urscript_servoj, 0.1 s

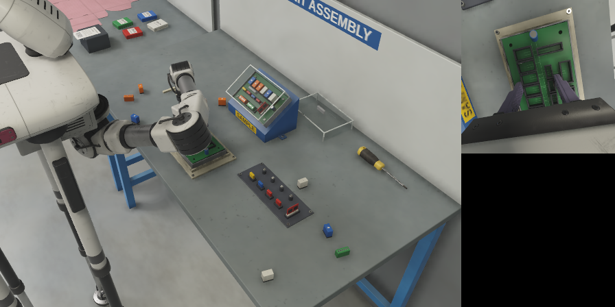R joints 66 111 -83 136 -76 94 161, 565 -28 49, 1 -27 -96, -100 1 -1, 63. Torso joints 554. Base. Camera 22 -1075 1044, 40 62 -68, 83 -55 -1
servoj([1.1461, 1.9312, -1.4489, 2.3753, -1.3341, 1.6490, 2.8103])
rq_move(110)
set_torso([0.554])
set_base([0.000, 0.000, 0.0000])

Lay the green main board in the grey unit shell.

servoj([1.1407, 1.9247, -1.4707, 2.3837, -1.3529, 1.6378, 2.8205])
rq_move(133)
